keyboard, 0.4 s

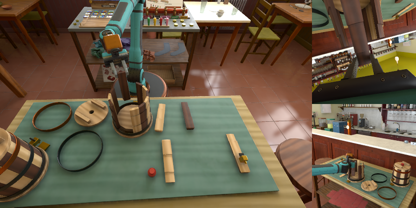R -141 405 514, 37 18 -91, 93 -2 37, 36. Base. Camera 661, 2 76 64, 100 -3 0

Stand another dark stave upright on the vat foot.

> d2 f15 s3 x10
